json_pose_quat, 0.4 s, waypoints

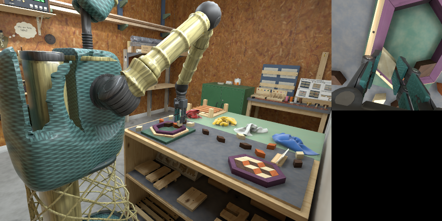R 628 -65 110, 0 -2 -100, -8 100 -2, 34. Base. Camera -303 -841 508, 69 68 -27, 71 -70 4
{"arm": {"position": [0.628, -0.065, 0.110], "rotation": [0.000, 0.038, -0.999, 0.010], "gripper": 0.034}, "base": [0.000, 0.000, 0.000]}

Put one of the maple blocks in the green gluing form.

{"arm": {"position": [0.624, -0.060, 0.105], "rotation": [0.002, 0.029, -1.000, 0.005], "gripper": 0.028}}
